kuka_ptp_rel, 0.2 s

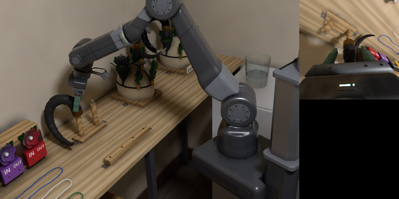R joints -40 39 75 4 49 -14, 559 347 1027, 19 22 -96, -78 62 -1, 75. Torso joints 492. Base. Camera -695 945 1796, 69 -52 -50, -64 -77 -8

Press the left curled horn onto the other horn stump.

PTP_REL {A1 -0.01, A2 1.53, A3 0.19, A4 0.09, A5 -1.72, A6 -0.13}
